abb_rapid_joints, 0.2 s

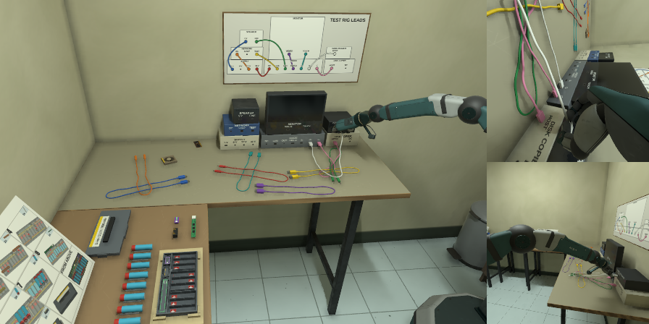R joints 55 65 51 9 -60, 525 -690 914, -15 -69 -71, 98 -18 -2, 0, tips 18 35 105, 19 55 107, 6 43 74. Torso joints 606. Base. Camera 1174 758 1633, -11 -85 -51, -99 11 2
MoveAbsJ [54.5,65.3,50.7,9.3,-60.2], vmax, fine, tool0;
g_MoveTo 0.0;
Set_thumb [17.8,35.5,105.3];
Set_index [18.9,55.4,106.7];
Set_middle [6.5,43.0,73.7];
Set_torso [606.1];
Set_base [0.0,0.0,0.0];

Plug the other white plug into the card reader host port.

MoveAbsJ [55.0,66.3,48.9,10.1,-60.1], vmax, fine, tool0;
Set_thumb [17.8,36.5,106.3];
Set_index [18.9,58.4,107.7];
Set_middle [6.4,43.1,74.3];
